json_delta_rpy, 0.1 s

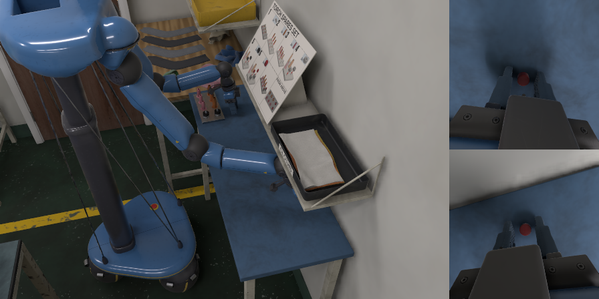R 621 -533 19, 48 -11 -87, -22 -97 0, 35. L 569 109 15, 17 -9 -98, -45 -89 1, 37. Base. Camera 18 -1366 1196, 23 70 -68, 94 -35 -4

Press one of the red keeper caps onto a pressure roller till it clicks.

{"right": {"position": {"x": 0.0, "y": 0.1, "z": -0.3}, "grip": 0.33}, "left": {"grip": 0.35}}
